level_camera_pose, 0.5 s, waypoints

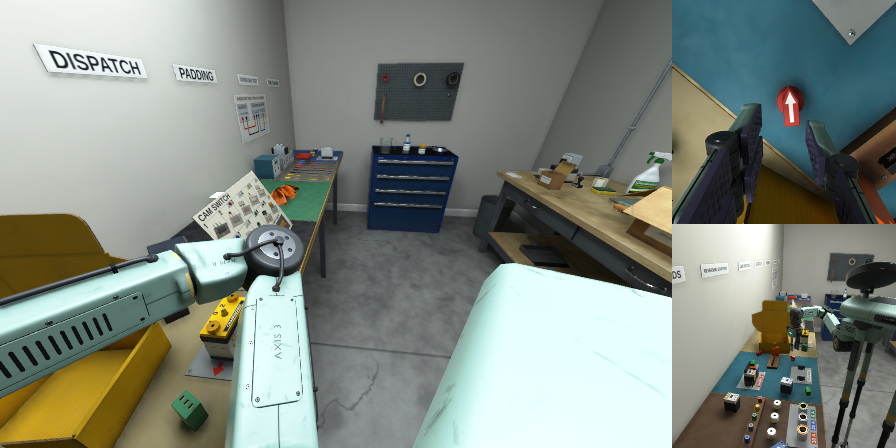R -354 427 43, 0 100 0, -79 1 -62, 32. Base. Camera 525, 0 50 87, 100 0 0
R412607261500600500421501438032 B500500500

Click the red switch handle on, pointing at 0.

R411614259500600500428500431032
